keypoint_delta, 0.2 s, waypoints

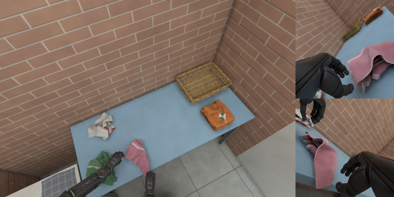R -85 1271 154, 1 85 52, 2 -52 85, 22, tips 13 24 104, 18 57 105, 3 59 105, -10 59 102, -23 61 92. L -276 1236 267, 17 94 30, -47 35 -81, 22, tips 13 -24 104, 17 -57 105, 3 -59 105, -10 -60 102, -23 -61 92. Base. Camera 1328, -6 85 52, 100 7 0

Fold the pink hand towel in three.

R492515494500499503501492509t500496501i500503501m500499501r500500500l500500500 L496514495513497517520484518t500503501i500498500m500500500r500500500l500500500 B500500500
